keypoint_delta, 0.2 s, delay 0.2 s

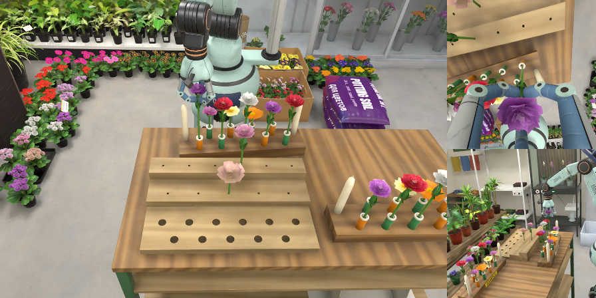R -57 586 831, 2 100 -1, -76 2 65, 7, tips 0 -11 132, 10 6 131, -10 6 131. Base. Camera 820, 2 69 73, 100 -3 0

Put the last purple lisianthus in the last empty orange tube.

R500528497498499506505499500t500500499i499499499m501499499 B500500500
